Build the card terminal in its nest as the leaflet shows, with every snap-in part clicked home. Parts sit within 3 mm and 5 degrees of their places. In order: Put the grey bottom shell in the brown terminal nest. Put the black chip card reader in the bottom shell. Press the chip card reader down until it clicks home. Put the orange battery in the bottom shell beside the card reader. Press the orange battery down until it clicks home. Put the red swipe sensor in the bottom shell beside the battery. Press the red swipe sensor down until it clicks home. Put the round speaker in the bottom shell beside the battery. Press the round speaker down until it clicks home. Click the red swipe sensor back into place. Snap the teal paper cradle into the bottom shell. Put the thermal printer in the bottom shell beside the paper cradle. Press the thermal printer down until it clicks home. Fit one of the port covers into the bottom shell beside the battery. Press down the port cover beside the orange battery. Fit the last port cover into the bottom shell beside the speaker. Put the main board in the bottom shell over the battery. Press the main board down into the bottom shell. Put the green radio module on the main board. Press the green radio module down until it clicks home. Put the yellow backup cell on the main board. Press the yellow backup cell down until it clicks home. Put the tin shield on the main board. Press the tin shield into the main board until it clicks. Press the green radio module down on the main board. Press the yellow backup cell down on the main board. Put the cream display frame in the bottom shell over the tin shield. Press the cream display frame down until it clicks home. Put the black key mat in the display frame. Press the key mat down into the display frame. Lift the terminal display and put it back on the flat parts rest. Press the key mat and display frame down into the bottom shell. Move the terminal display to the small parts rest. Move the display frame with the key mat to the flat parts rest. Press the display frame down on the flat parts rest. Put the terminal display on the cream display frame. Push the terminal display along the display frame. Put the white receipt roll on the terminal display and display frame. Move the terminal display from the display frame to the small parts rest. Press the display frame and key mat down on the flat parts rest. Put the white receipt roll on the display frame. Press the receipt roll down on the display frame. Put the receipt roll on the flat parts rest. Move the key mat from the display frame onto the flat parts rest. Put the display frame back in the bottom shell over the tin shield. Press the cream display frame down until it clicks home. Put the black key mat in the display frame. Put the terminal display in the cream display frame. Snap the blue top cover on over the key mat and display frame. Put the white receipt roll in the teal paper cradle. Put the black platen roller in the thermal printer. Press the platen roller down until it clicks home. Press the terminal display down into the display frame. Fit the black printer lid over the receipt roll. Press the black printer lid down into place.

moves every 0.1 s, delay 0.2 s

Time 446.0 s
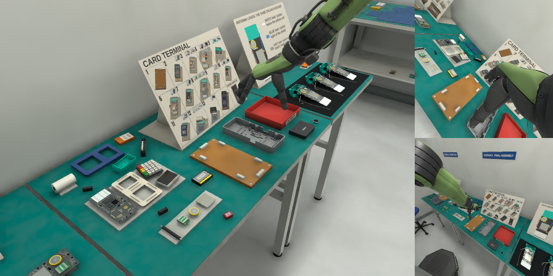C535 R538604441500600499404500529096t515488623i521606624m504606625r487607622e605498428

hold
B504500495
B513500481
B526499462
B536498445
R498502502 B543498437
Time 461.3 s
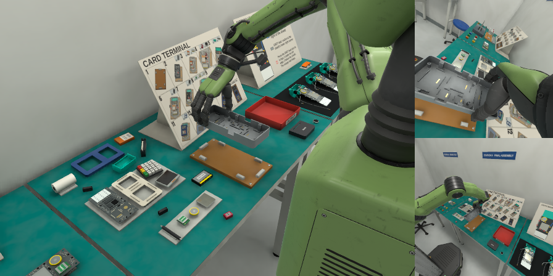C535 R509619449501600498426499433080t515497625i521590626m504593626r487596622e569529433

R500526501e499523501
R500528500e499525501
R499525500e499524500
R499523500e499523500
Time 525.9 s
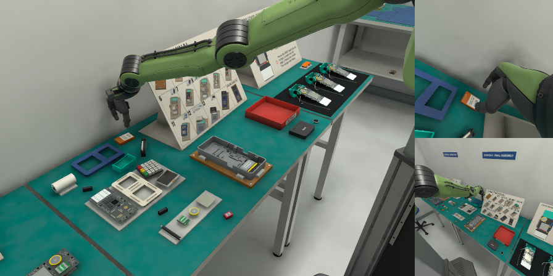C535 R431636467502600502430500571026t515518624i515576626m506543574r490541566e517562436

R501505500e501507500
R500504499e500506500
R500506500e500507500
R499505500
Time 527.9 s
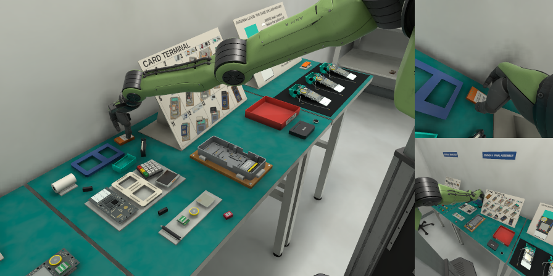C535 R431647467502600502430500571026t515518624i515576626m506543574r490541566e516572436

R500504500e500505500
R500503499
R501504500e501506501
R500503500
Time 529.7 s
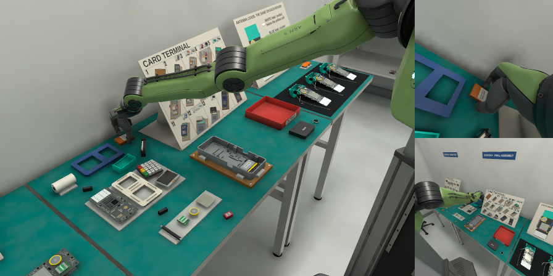C535 R431651467502600502429500571026t515518624i515576626m506543574r490541566e516577435

Rt500504500i500494500
Rt500501500i500499500
Rt500505499i501493499m500500499r500500499
Rt500512497i501487496m500500497r500500497
Rt501517496i502482495
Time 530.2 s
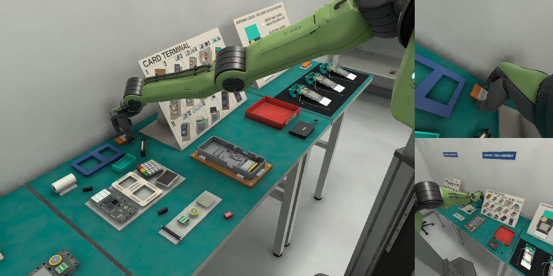C535 R431651467502600502429500571019t515523625i515571626m506543574r490541566e516577435

Rm500500497r500500497
Rt501518496m500500497r500500497
Rm500500497
Rm500500497r500500497
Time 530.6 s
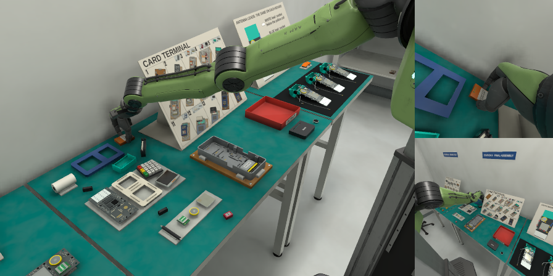C535 R431651467502600502429500571017t515524624i515569625m506543571r490541563e516577435

hold
Rm500500497r500501497
hold
Rm500500497r500501498
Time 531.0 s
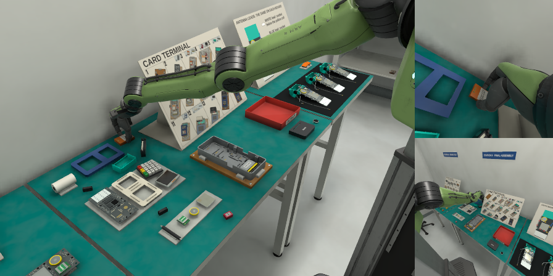C535 R431651467502600502429500571017t515524624i515569625m506543567r490541559e516577435

hold
hold
R500500500m500501499r500501499
R500499500
R500497500
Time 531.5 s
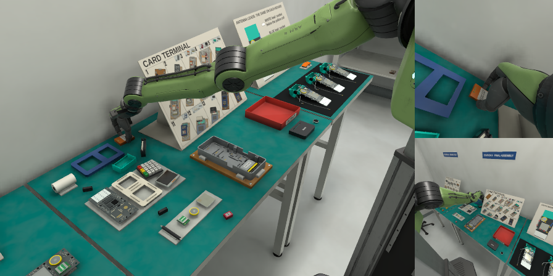C535 R431651467502600502429500571017t515524624i515569625m506544564r490542557e516577435

R500496500
R500495500e500496500
R500495500
R500494500e499493500
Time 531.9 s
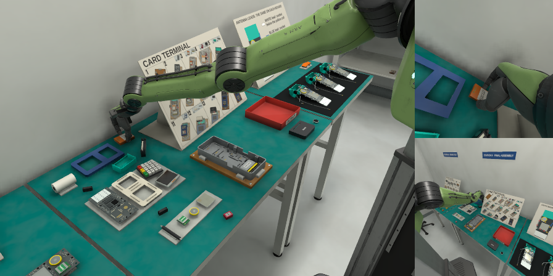C535 R431650467503600503430500571017t515524624i515569625m506544563r490543556e517577436

R500495500
R500494500e500494500
R500495500
R500496500
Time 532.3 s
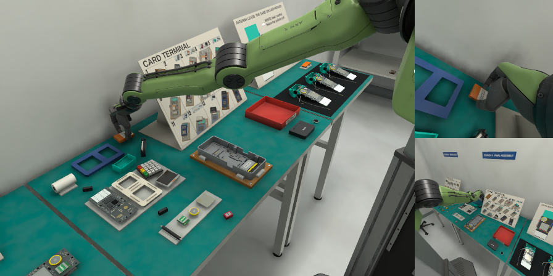C535 R431648467502600502430500571017t515524624i515569625m506544563r490543556e516575436

R500497499e500497500
R500497500t503517495m500501500
hold
R501499500
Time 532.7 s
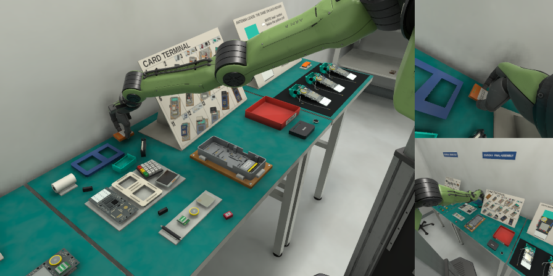C535 R431646467502600502430500571018t515524624i515569625m506544563r490543556e516574436

hold
hold
hold
R500497499e500496499
R500490499t500517496e500489499
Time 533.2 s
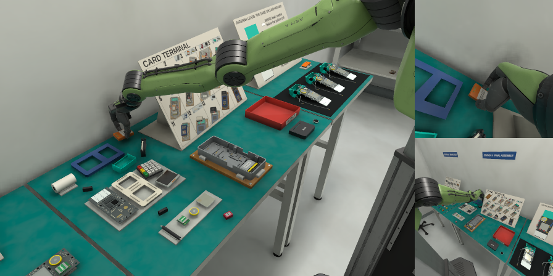C535 R431646468502600503430500571018t517524624i515569625m506545563r490543556e517573436

R500482499e500482500
R501476500e501479501
R501475500e501478501
R501479500e500477500
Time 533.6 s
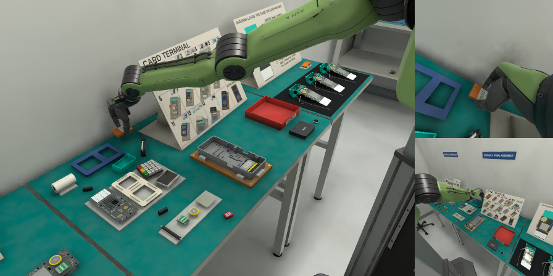C535 R431641467502600502430500571018t516524624i515569625m506545563r490543556e517569436

R500486500e499483499
hold
hold
hold
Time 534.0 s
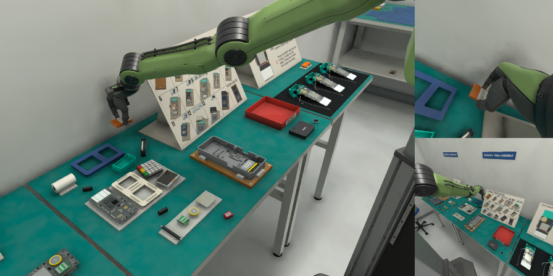C535 R431634467502600502430500571018t516524624i515569625m506545563r490543556e517560436

R500499500
hold
R501497500
R500492500e500493500
R500486500e499484500
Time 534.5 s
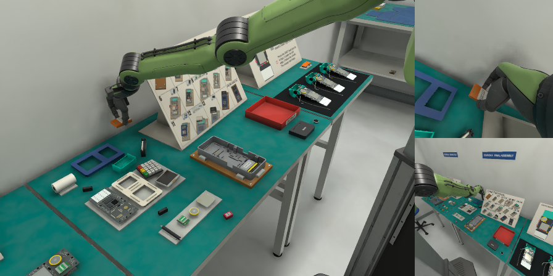C535 R431634467502600502430500571018t516524624i515569625m506545563r490543556e516560436

R500481499e499480499
R501485499e501485500
hold
hold
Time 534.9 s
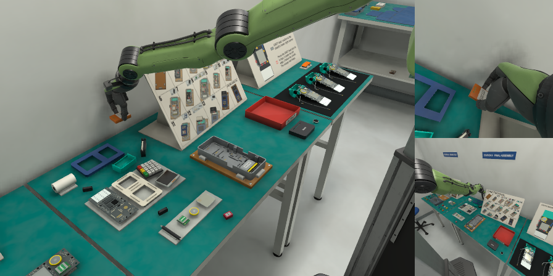C535 R431629468502600502430500571018t515524624i515569625m506545563r490543556e516555436

hold
hold
hold
R502499491501500500500
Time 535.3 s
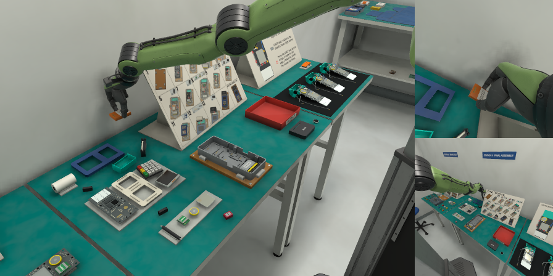C535 R431627467502600502430500571018t515524624i515569625m506545563r490543556e517554436

R505500482501499500500
R510503470501499500500
R515503464500498501500
R521503461
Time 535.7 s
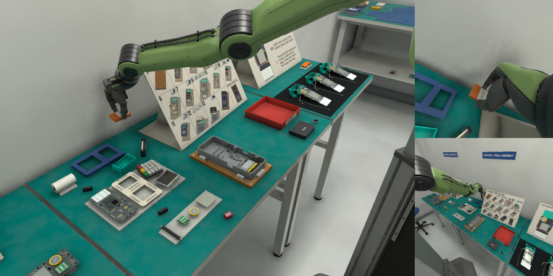C535 R432627464502600503429499571018t515524624i515569625m506545563r490543556e520558436

R525502464499499500500
R527500466499499499500
R528499468499499499500
R530498469498499499500
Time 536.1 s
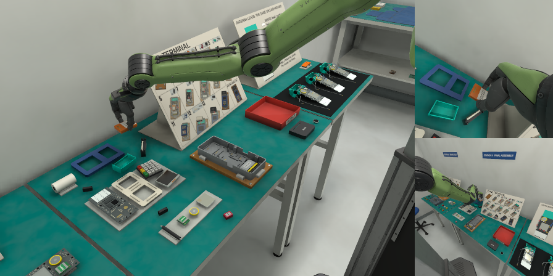C535 R441628450501600503428499569018t515524624i515569625m506545563r490543556e532569439

R531499471
R526499476498499499500
R520500483
R517502493499502499500
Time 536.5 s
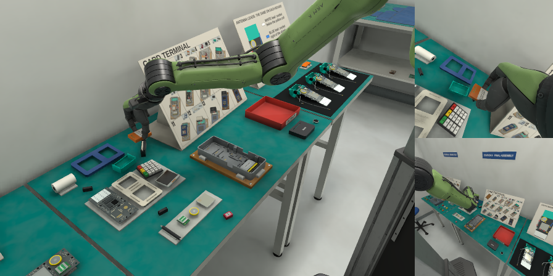C535 R454627438502600502427500568018t516524624i515569625m506545563r490543556e543576442

R517506501500504499500t500507498i500493498
R499500500500500500500t499491504i498509504m500498511r500497510
Rt498492504i498508504
Rt499496503i499505503
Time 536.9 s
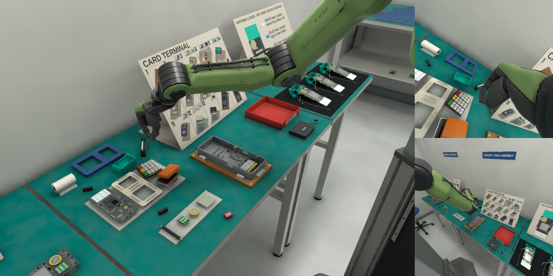C535 R462628434503600500428502570000t516541620i517553621m506545563r490543556e549578444

Rt500503501i500498501
Rt500506500i500496500
Rt500506500i501495500
Rt500506500i501495500 B497500504
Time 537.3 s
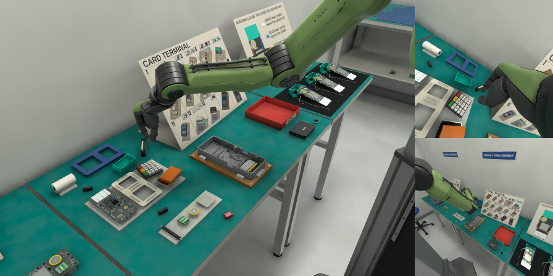C535 R460627434503600500427502568002t515535625i516560625m506543574r490540566e548578443

Rt500505500i501495500 B488500517
R500499499i500495500 B476499535
Rt500505498i500495498 B466499548
R503497500t501513495i502488495m500500498r500501498 B459498554
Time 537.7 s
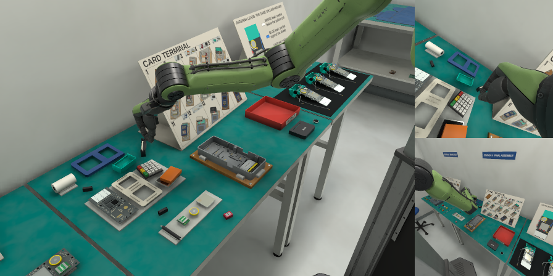C535 R460628430503600500425502567000t515541625i517555626m506543574r490540566e548577442

Rt502519492i503483492m500500497r500500497 B457498558
R500500500i503482493m500500497r500500497 B459499557
Ri503483493m500500497r500500497 B466499547
Rm500500497r500500497 B477500533
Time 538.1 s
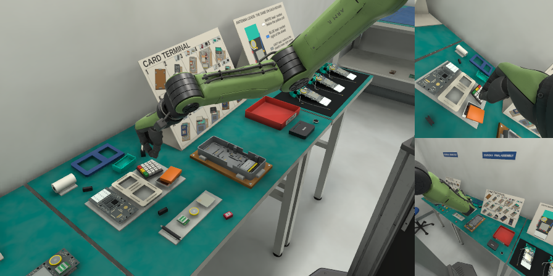C535 R467627411502600501415502553000t515543624i516553625m506543572r490541564e551578437

R499501499m500500497r500500497 B489500515
R499501500m500500497r500501497
Rm500500497r500501497
Rm500500497
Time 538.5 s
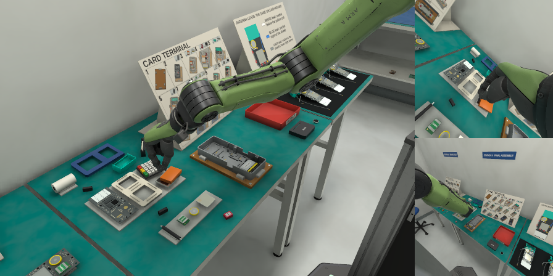C535 R474627401502600501410502544000t515545624i523551625m506543568r490540560e555578436

Rt505511496m500500497r500501498
Rm500501498
Ri498491495m500501498r500501499
Rr500501499
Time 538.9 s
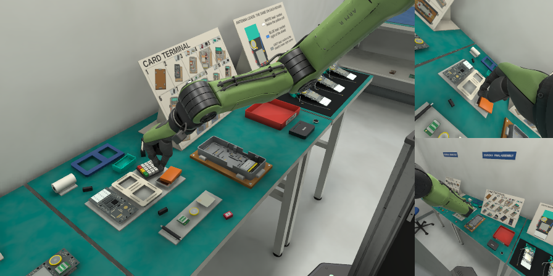C535 R473627401502600501411502545000t511551621i522546623m506544565r490542557e555577436

Rt505509496
Ri497492496
hold
R500498500
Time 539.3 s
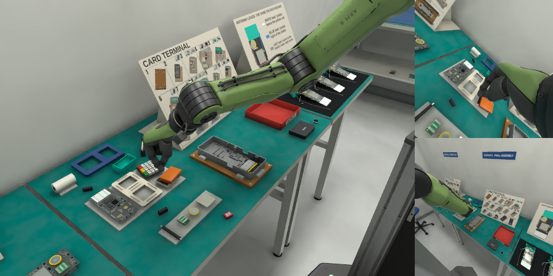C535 R473627401502600501410502544000t512552621i522544622m506545564r490543555e555577436

R500493500e500493500
R500484500e500484500
R500476500e500478500
R501472500e499476501
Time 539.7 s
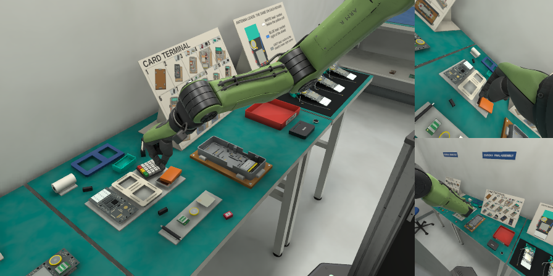C535 R473626401502600501410502544000t508552620i518544622m506545563r490543555e555577436

R501473500e499476501
R500475500e500476500
R500477501e500477500
R500479500e500477500
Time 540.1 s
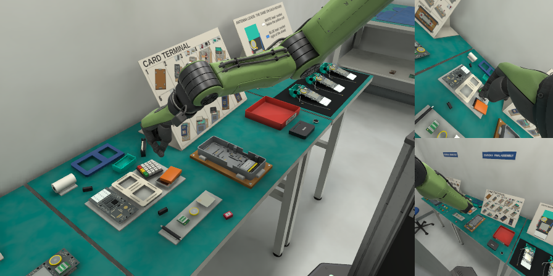C535 R473615401502600501410501544000t508552620i518544622m506545563r490543555e555567436

R500485500e501481499
hold
hold
R500500500
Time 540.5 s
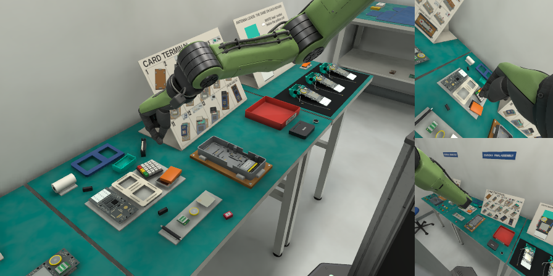C535 R473607401502600501410502544000t508552620i518544622m506545563r490543555e555558436

hold
hold
R497505502498500502500t508508497
R494513504495501505500t508502500i500498499m500500502r500499503
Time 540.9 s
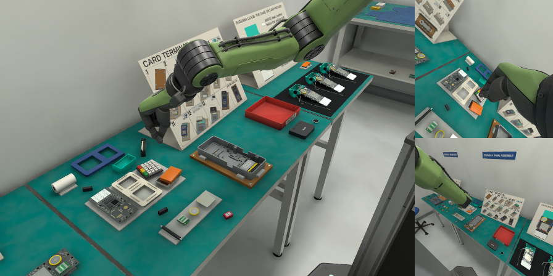C535 R473607401502600501410502544000t508552620i518544622m506545563r490543555e555557436

R491521508492501508500t507487503i498511502m500498507r500499506
R490525511490501510500t507486504i498512503m500498509r500498509
R491526513488501511500t506479503i497520503m500499505r500498507
R494525513487500511500t507486504i498513504m500500505
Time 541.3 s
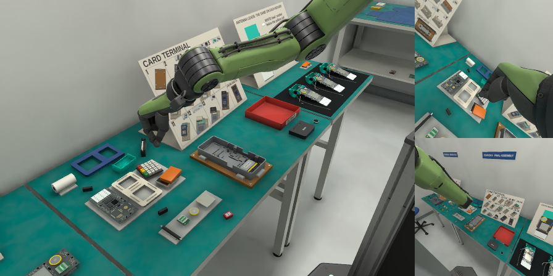C535 R471611402496600495411499545000t508550621i518546622m506545566r490542558e556557438

R497523514487500510500t506483502i498517502m500500502r500500502
R499521514487500509500t502495501i499504500m500500502
R502519515486499508500t501489500i499511500
R505518517486499508500t501487500i500513500
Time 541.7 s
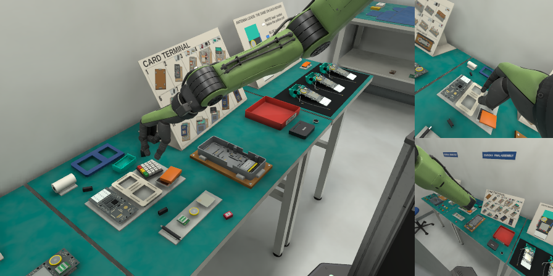C535 R467621407482596478412494547006t514532624i516562626m506543574r490540566e561557443

R508516518485498507500t500489500i500511500
R511513518485498506500
R513510518485498505500
R515508518485498504500
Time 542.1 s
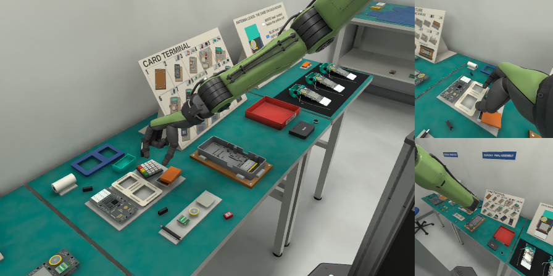C535 R468628412473587459412494546026t515518624i515576625m506544574r490541566e565557449

R518507518485498503500
R519506518485497503500
R517504515487497502500
R513503512491498501500
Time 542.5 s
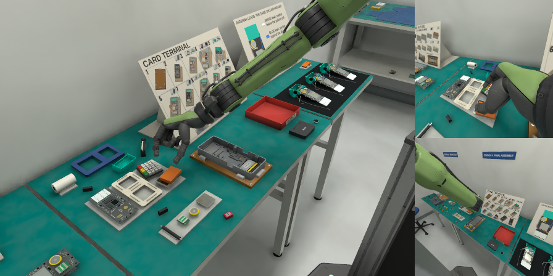C535 R475631420470574440410499545029t515516624i515577625m506544574r490541566e569555455

R504510508496500502500
R497518505499502503500
R495524499500503503500
R497523495501503502500
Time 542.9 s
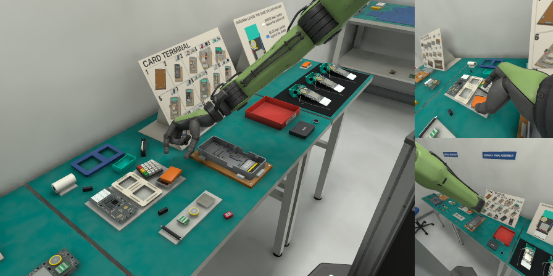C535 R480633425470565430409503542029t515516624i515577625m506544574r490541566e570555456

R500515495
hold
hold
hold
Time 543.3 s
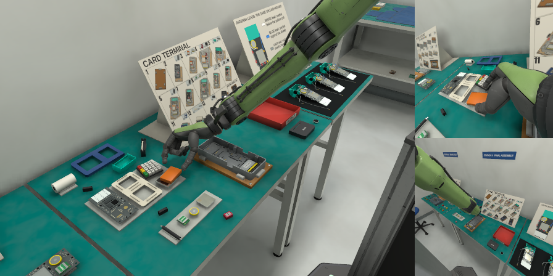C535 R478641424465564431411500545029t515516624i515577625m506544574r490541566e565560443

hold
hold
hold
R500501500
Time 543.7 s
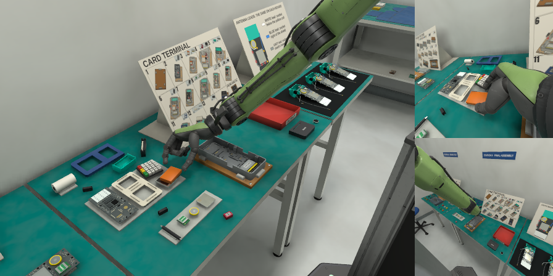C535 R479642424465564431411500545029t515516624i515577625m506544574r490541566e564560443

R500502500
R500503499e499503499
R500504499e500505501
R500504500e500505501
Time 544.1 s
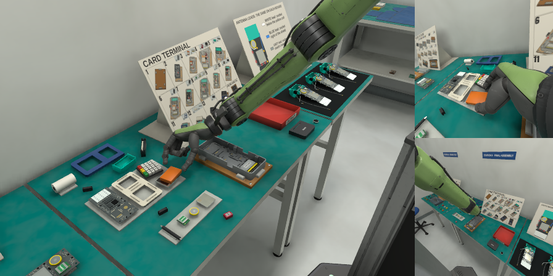C535 R479642424465564432411500545029t515516624i515577625m506544574r490541566e564560442

R500504500e500505500
R500504500e500505500
R500505500e500505500
R500504500
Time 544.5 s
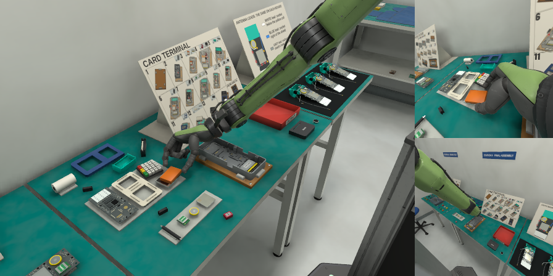C535 R478644424465564431411500545029t515516624i515577625m506544574r490541566e564562442

R500503500e499503499
R500502499
hold
hold
